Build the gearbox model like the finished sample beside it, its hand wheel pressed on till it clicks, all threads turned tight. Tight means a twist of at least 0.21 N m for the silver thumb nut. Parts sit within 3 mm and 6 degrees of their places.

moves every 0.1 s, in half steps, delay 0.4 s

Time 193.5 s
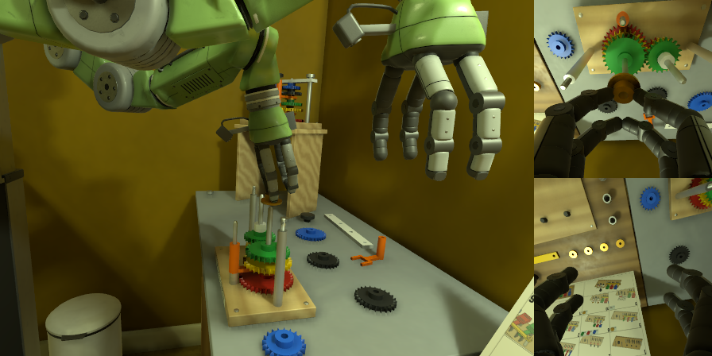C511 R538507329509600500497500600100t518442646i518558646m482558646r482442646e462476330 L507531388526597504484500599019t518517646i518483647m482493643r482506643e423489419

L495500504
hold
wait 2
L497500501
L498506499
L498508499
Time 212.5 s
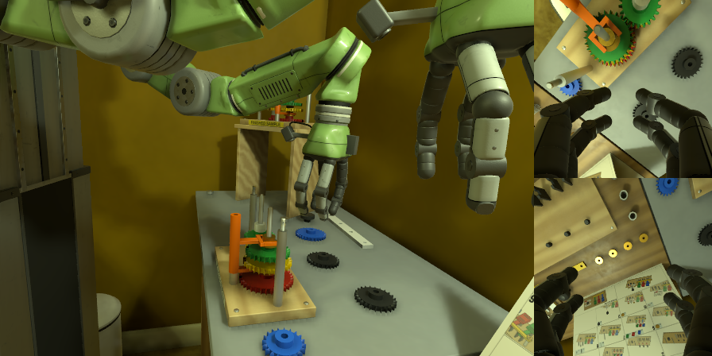C511 R539508309509600498521500598100t518442646i518558646m482558646r482442646e465477329 L527539383495600502551501586027t518521647i518479647m482479646r482521647e464489420

L555554501499464490500
L538546501501474491500
Re503498499 L524536502500484493500e517510494
L512526503500492496500
L504514500
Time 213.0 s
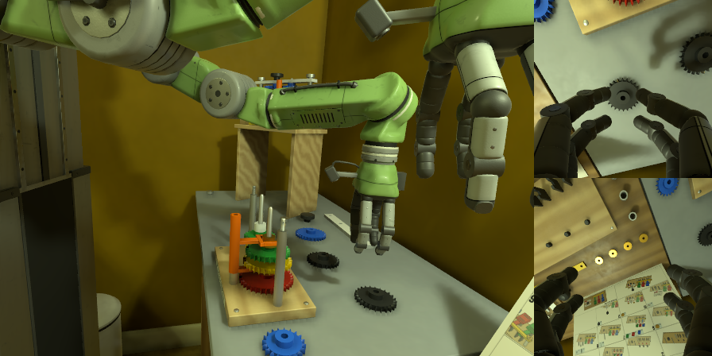C511 R539508309509600498521500598100t518442646i518558646m482558646r482442646e465477329 L550554383499600500507500600027t518521647i518479647m482479646r482521647e480489416

L500502500
hold
hold
L504524500t500503500i500497500m500497501r500503500e514486496
L513546498t500506500i500494500m500494501r500506500
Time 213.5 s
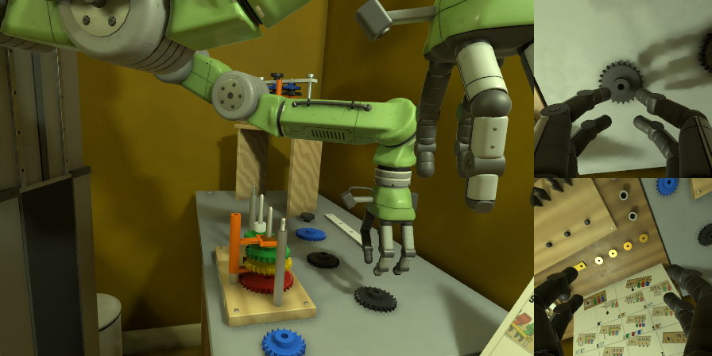C511 R539508309509600498521500598100t518442646i518558646m482558646r482442646e465477329 L557563383503600501493500600027t518521647i518479647m482479646r482521647e485490415

L513552501m500494500
L508546502m500496500
L502534501
L499520502
L497508501
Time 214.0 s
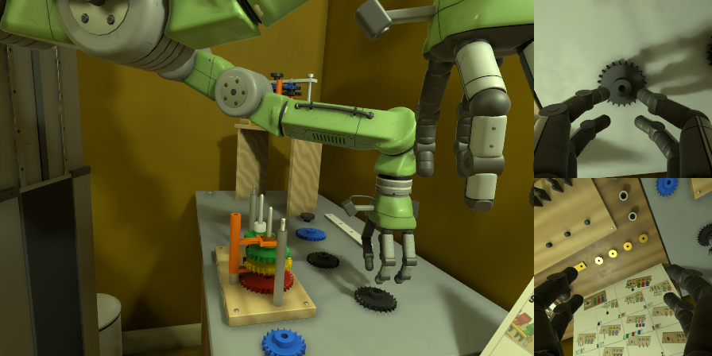C511 R539508309509600498521500598100t518442646i518558646m482558646r482442646e465477329 L558568383503600500493500600032t518524647i518476647m482477647r482523647e487488413

L496502502
hold
hold
L496500502500498500500t500497500i500502500m500503500r500497500
Lt500492500i500508500m500509500r500491500
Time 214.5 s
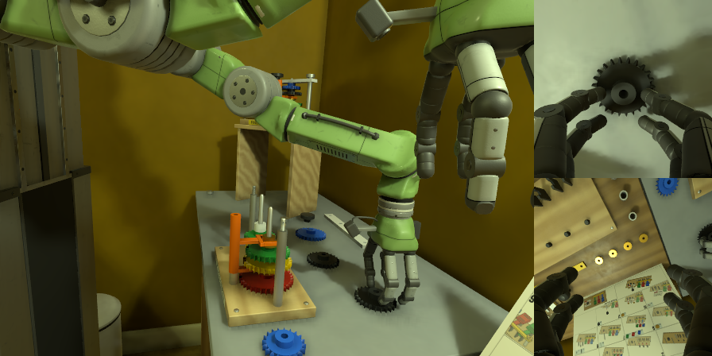C511 R539508309509600498521500598100t518442646i518558646m482558646r482442646e465477329 L559576383503600500493500600038t518527647i518473647m482473647r482527647e490488412

L499500502t500488500i500511500m500512500r500488500
Lt500497500i500502500m500502499r500498499
Lt500496498i500507498m500507497r500493497
L496502502t500492496i500514494m500512494r500488494
Lt500488495i500518493m500517493r500483493
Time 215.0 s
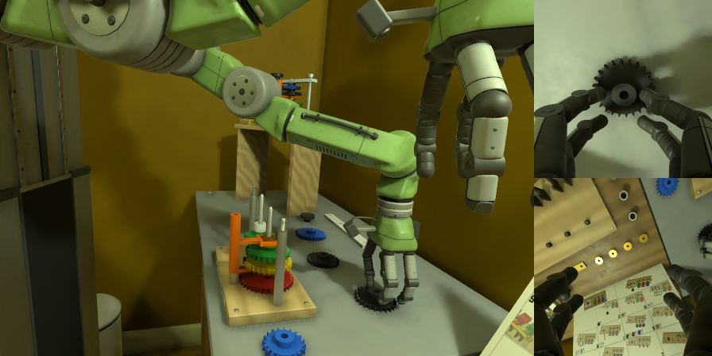C511 R539508309509600498521500598100t518442646i518558646m482558646r482442646e465477329 L559576383503600500492500600034t518524647i518475646m482476647r482524647e490488412

Li500516494m500512495
Lt500487496i500518494m500508498r500492498
L497498501
L497496501
L497488501498502499500
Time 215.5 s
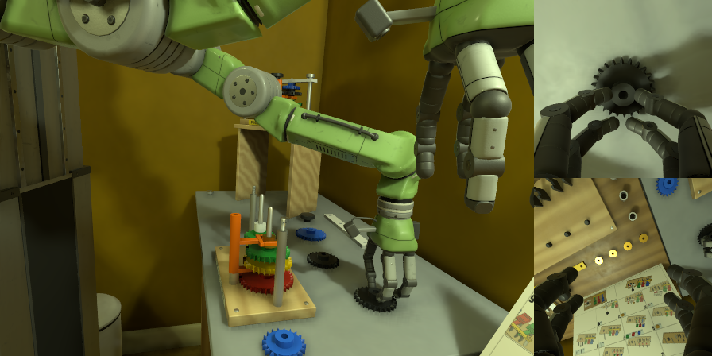C511 R539508309509600498521500598100t518442646i518558646m482558646r482442646e465477329 L559576383503600500492500600022t518519645i518481645m482493641r482507641e490488412

L499466502
L494442503
L472420505
L449408505
L432408507e438506520
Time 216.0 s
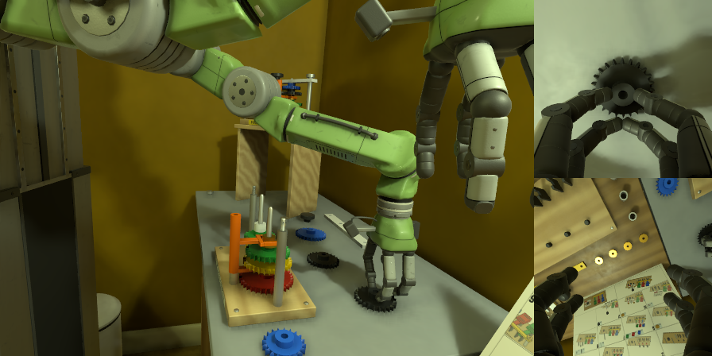C511 R539508309508600498521500598100t518442646i518558646m482558646r482442646e465477329 L559575383503600500493500600021t518518646i518481646m482494642r482506642e489488413

L422412508e438508520
L417416508
L414420508
L412426509
L409432510
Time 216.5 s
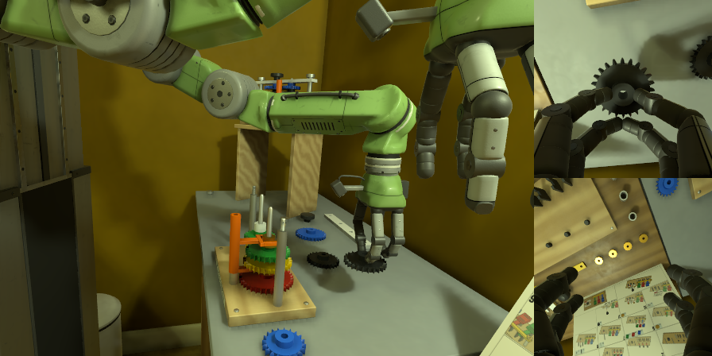C511 R539508309508600498521500598100t518442646i518558646m482558646r482442646e465477329 L550555384504600499493501600021t518518646i518481646m482494642r482506642e477489417

L406444511
L407458513
L417478512
L432496509
L457510507
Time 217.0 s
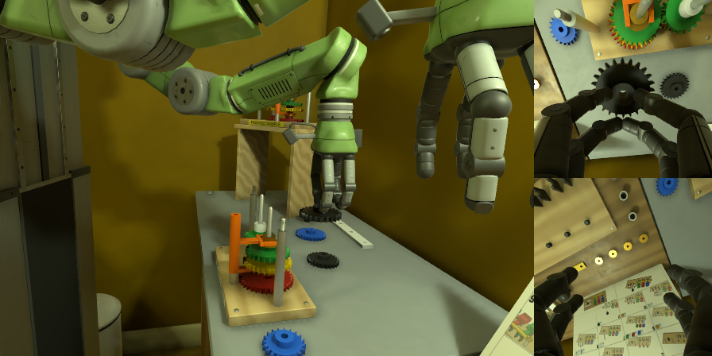C511 R539508309508600498521500598100t518442646i518558646m482558646r482442646e465476329 L525533386505600499493501600021t518518646i518481646m482494642r482506642e455487425

L475516504
L489512503
L495504501
hold
hold
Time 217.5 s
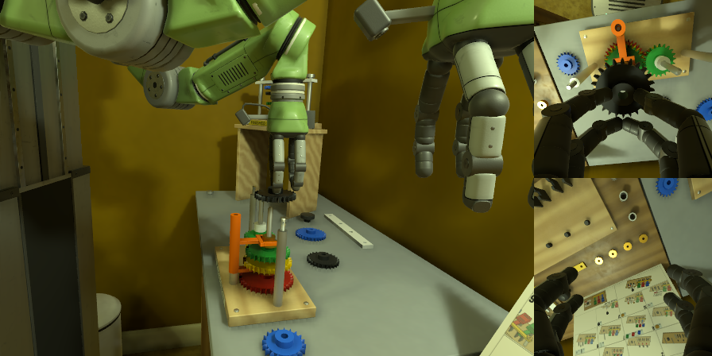C511 R538508309509600498521500598100t518442646i518558646m482558646r482442646e465476329 L508530388504600500493501600021t518518646i518481646m482494642r482506642e443486432

hold
L499504502
L499508502
L499510502
L499510502
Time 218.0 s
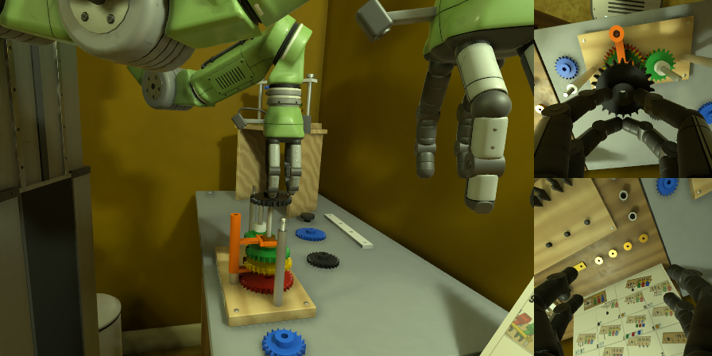C511 R539508309509600498521500598100t518442646i518558646m482558646r482442646e465477329 L507531388504600500493500600021t518518646i518481646m482494642r482506642e443486432

L499510502
L496510502
L497510501
L497508501
L497504501
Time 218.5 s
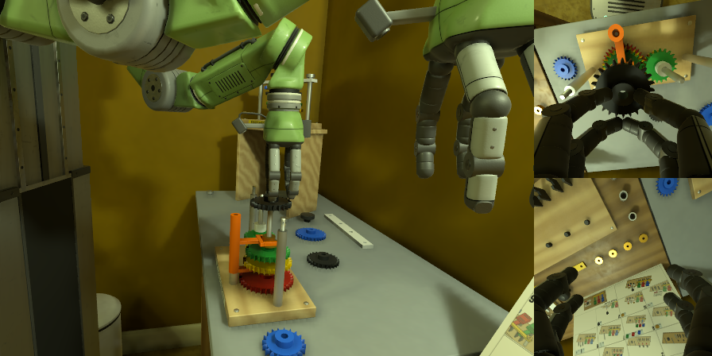C511 R539508309509600498521500598100t518442646i518558646m482558646r482442646e465477329 L507533389503600500493501600021t518518646i518481646m482494642r482506642e443487432

hold
hold
L499520502
L499542502
L497546501
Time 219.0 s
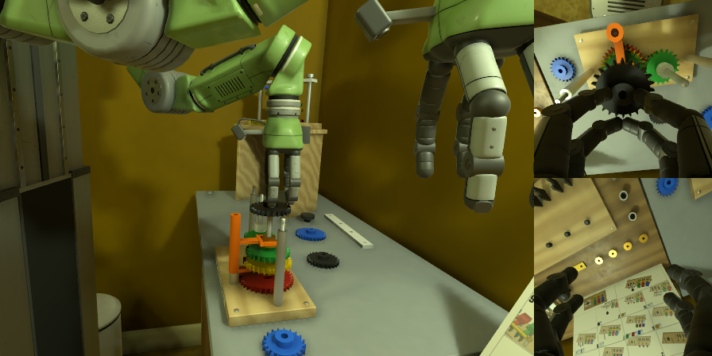C511 R539508309509600498521500598100t518442646i518558646m482558646r482442646e465477329 L507536389503600500493501600021t518518646i518481646m482494642r482506642e443488432

L497542501
L497532501
L497520501
L497510501
hold
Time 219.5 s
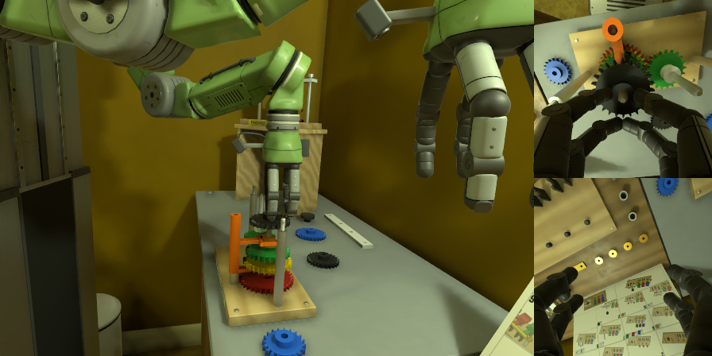C511 R539508309509600498521500598100t518442646i518558646m482558646r482442646e465477329 L507543389503600500493500600021t518518646i518481646m482494642r482506642e442491433

hold
L499500502t500490497i500514495m500505498r500495498
L499498502t500497499i500505499m500502499r500498499
Lt500501500i500499500m500499500r500501500
L499494502t500501500i500499500
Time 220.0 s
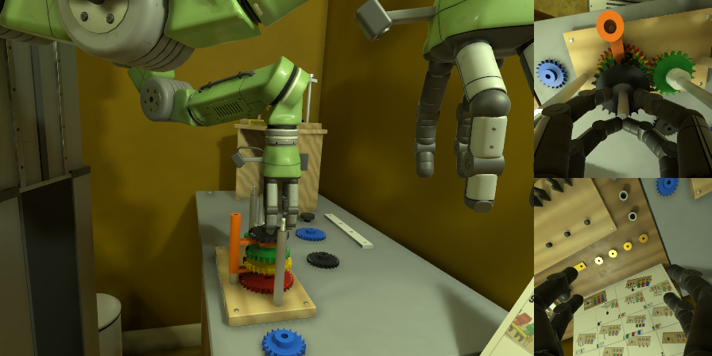C511 R539508309509600498521500598100t518442646i518558646m482558646r482442646e465476329 L507548389504600500493500600021t518518646i518481646m482494642r482506642e442493433

L514484504501500498500t500502500i500498500m500498500r500502500
L534476508t500502500i500498500m500497500r500503500
L557488526499502497500t500506500i500495500m500491501r500509501
L570506547t500506500i500494500m500485503r500515503
L567518564501504498500i500496500m500485503r500515503
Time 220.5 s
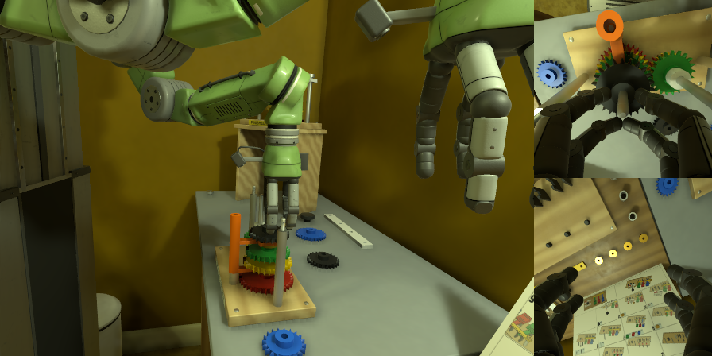C511 R539508309509600498521500598100t518442646i518558646m482558646r482442646e465477329 L507548389503600500493500600025t518520646i518479646m482493642r482507642e442493433

L558524575501506498500m500489503r500511503
L551530580500506500500i500499500r500506501
L545532582500506500500m500497501r500504501e526518508
L540534574500506500500
L536536562503506499500m500498500
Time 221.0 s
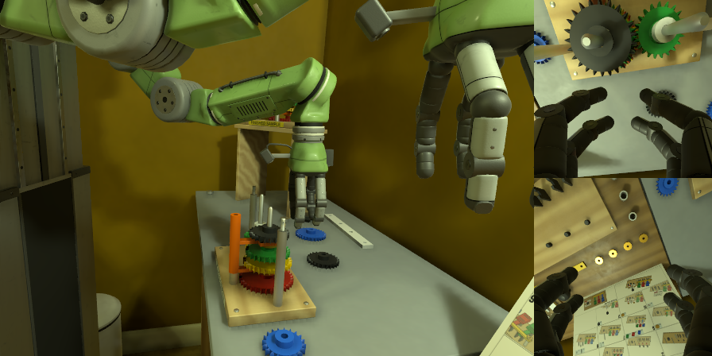C511 R539508309509600498521500598100t518442646i518558646m482558646r482442646e465477329 L522547398504600500495500600037t518526646i518474646m482480645r482520645e450493430

L530536545
L521536531501502498500
L512528519
L504520509
L501510503
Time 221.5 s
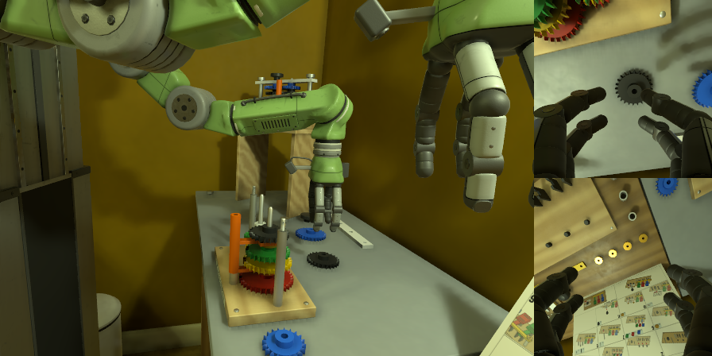C511 R539508309509600498521500598100t518442646i518558646m482558646r482442646e465477329 L535556417503600499501501600038t518527646i518473646m482474646r482527646e457497432

L500502500500500500500
hold
L497498501
L500504500
L507522500
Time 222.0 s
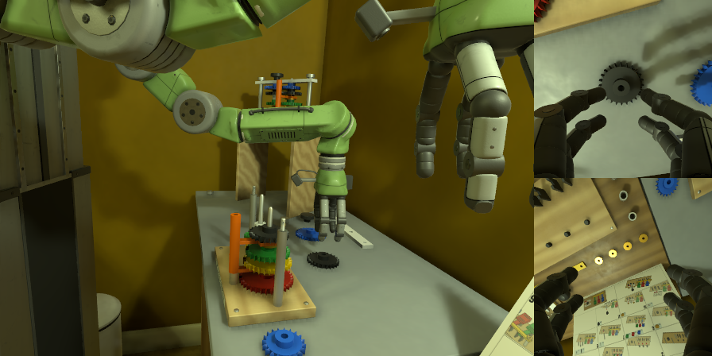C511 R539508309509600498521500598100t518442646i518558646m482558646r482442646e465477329 L538563422504600500502500600038t518527646i518473646m482472646r482527646e459499433

L514542496
L513550498
L508546498
L503534499
L499522502
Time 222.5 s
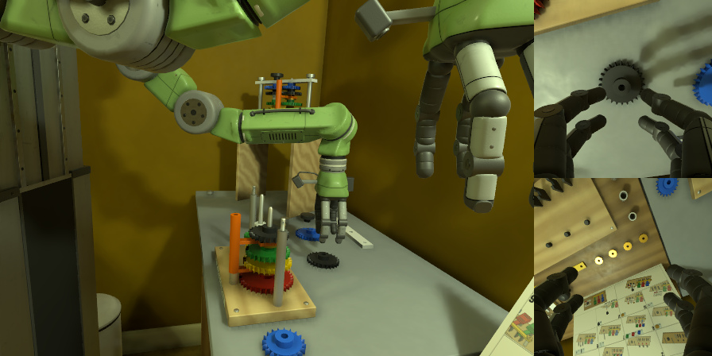C511 R539508309509600498521500598100t518442646i518558646m482558646r482442646e465477329 L539565422503600500502500600038t518527646i518473646m482472646r482527646e461499432

L497510501
hold
hold
Lt501501500
Lt501498500i500502500m500502500r500497500
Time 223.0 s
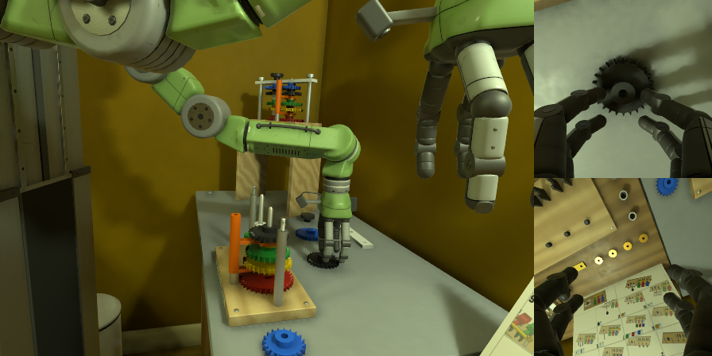C511 R539508309509600498521500598100t518442646i518558646m482558646r482442646e465477329 L542576421503600500502500600038t518527646i518473646m482472646r482527646e464501432

Lt500492500i500507500m500508500r500492500
Lt500489500i500511500m500511500r500488500
L497500501500498500500t500490500i500511500m500511500
Lt500495499i500507498m500507498r500492498
L497502501t500491496i500513495m500511495r500488495
Lt500487494i500518492m500515493r500485493
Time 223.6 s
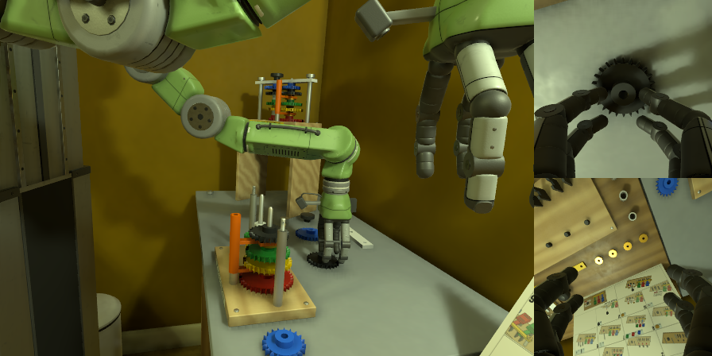C511 R539508309509600498521500598100t518442646i518558646m482558646r482442646e465477329 L542576421503600500502500600031t519523646i518476646m482476646r482523647e464501432

Lt500488495
Lt500486495i500520493m500509497r500491497
hold
hold
L497496501
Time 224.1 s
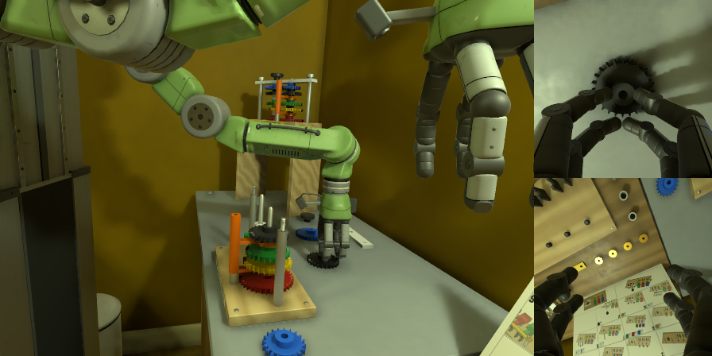C511 R539508309509600498521500598100t518442646i518558646m482558646r482442646e465477329 L541576421503600500501500600021t519518646i518481646m482493642r482506642e464501432

L499490502501502498500
L500470500
L498446499
L486422496499500502500
L474406492
L459402488500500504500
L447406483500500507500
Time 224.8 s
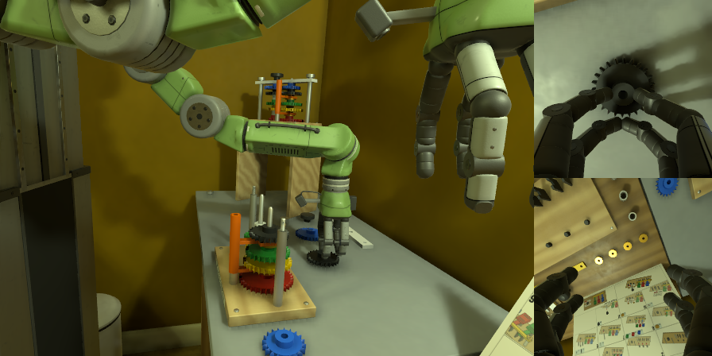C511 R539508309509600498521500598100t518442646i518558646m482558646r482442646e465477329 L542573421504600500502500600021t519518646i518481646m482493642r482505642e463500432

L440410479500500507500
L436414479
L431420476499500506500
L425426473e458466506
L423442469499500502500
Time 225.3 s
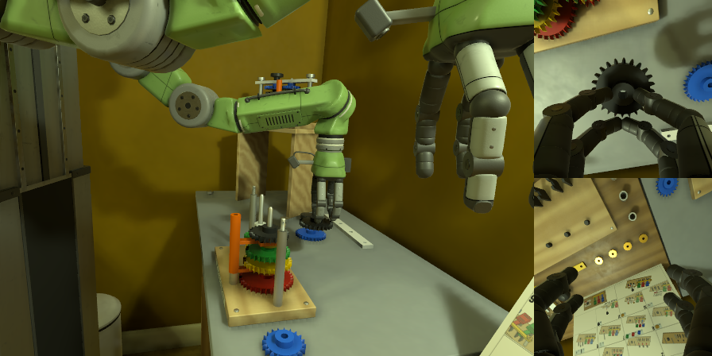C511 R539508309508600498521500598100t518442646i518558646m482558646r482442646e465477329 L532548418501600500502500600021t519518646i518481646m482493642r482505642e454493432

L424460468501500498500
L432482470500500496500
L443498474500500496500
L462512482499500497500
L479516492
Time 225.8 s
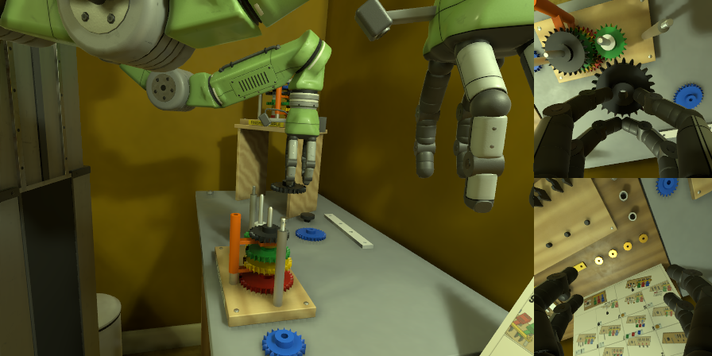C511 R539508309508600498521500598100t518442646i518558646m482558646r482442646e465477329 L513529411500600500502500600021t519518646i518481646m482493642r482505642e440485435

hold
L497502501
hold
L497500501
hold
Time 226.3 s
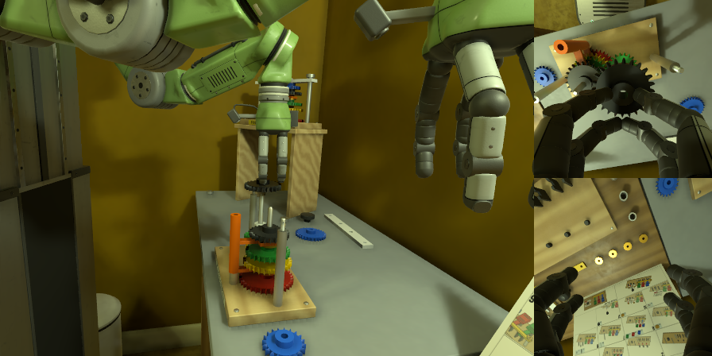C511 R539508309509600498521500598100t518442646i518558646m482558646r482442646e465477329 L503529406504600500502500600021t519518646i518481646m482493642r482505642e433486438

L497504501
L500508500
L500510500
L499510502
L497510501
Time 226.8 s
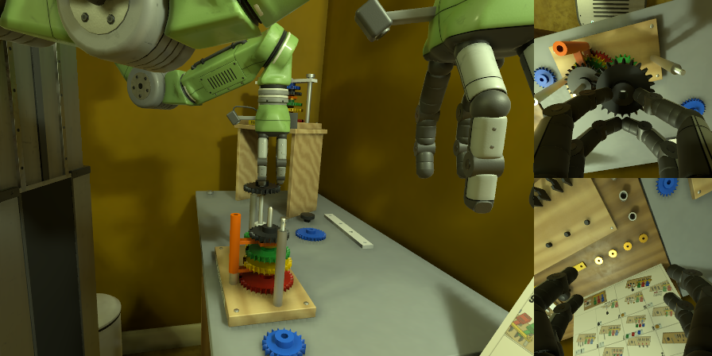C511 R539508309509600498521500598100t518442646i518558646m482558646r482442646e465477329 L503530406503600500502500600021t519518646i518481646m482493642r482505642e433486438

L497508501
L497508501
L497508501
L497506501
hold
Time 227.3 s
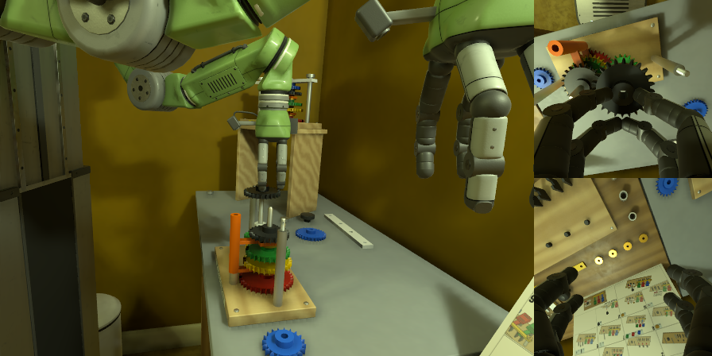C511 R539508309509600498521500598100t518442646i518558646m482558646r482442646e465477329 L503533406503600500502500600021t519518646i518481646m482493642r482505642e433488438

hold
hold
L497518501
L497536501
L499544502
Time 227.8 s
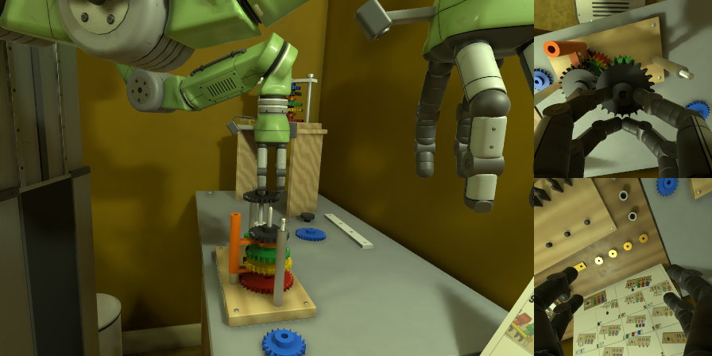C511 R539508309509600498521500598100t518442646i518558646m482558646r482442646e465477329 L503535406503600500502500600021t519518646i518481646m482493642r482505642e432488438

L499540502
L497532501
L497524501
L497518501
L497514501
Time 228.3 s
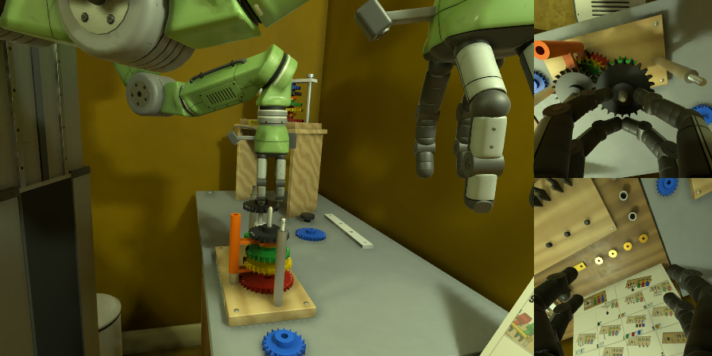C511 R539508309509600498521500598100t518442646i518558646m482558646r482442646e465477329 L503542406503600500502500600021t518518646i518481646m482493642r482505642e432492438

L497508501
hold
hold
Lt500493498i500511497m500504499r500497499
L497498501t500501500i500501500m500501500r500499500
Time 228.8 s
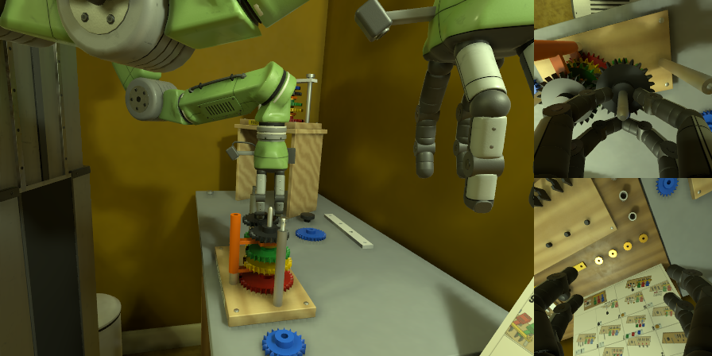C511 R539508309509600498521500598100t518442646i518558646m482558646r482442646e465477329 L503548406503600500502500600021t518518646i518481646m482493642r482505642e431493439

Li500499500m500499500r500501500
L499492502t500501500i500498500m500498500r500502500
L499466502t500501500i500498500m500498500r500502500
L501438503t500502500i500498500m500497500r500503500
L520426514499504509500t500508500i500492500m500487502r500515502
L541434528501508519500t500506500i500494500m500485503r500516503
